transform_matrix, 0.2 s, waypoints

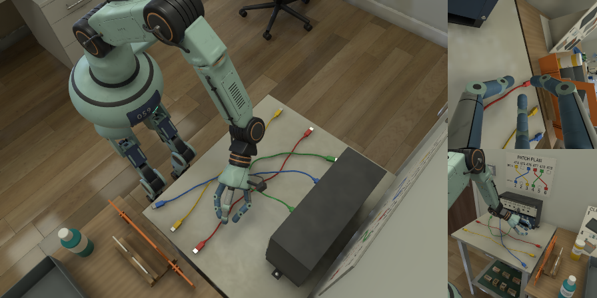R 570 -122 86, 34 -74 -58, -67 -63 40, 31, tips 0 -24 146, 20 12 146, -21 12 146. Base. Camera 825 -349 1016, -38 35 -86, 74 67 -5
matrix: 0.661 -0.668 0.343 0.570 -0.249 -0.626 -0.739 -0.122 0.708 0.403 -0.580 0.086; gripper: 0.031; thumb: 0.000 -0.024 0.146; index: 0.020 0.012 0.146; middle: -0.021 0.012 0.146
base: 0.000 0.000 0.000

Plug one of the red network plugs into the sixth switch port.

matrix: 0.612 -0.761 0.215 0.559 -0.361 -0.511 -0.780 -0.143 0.704 0.400 -0.587 0.076; index: 0.020 0.012 0.147; middle: -0.020 0.012 0.146
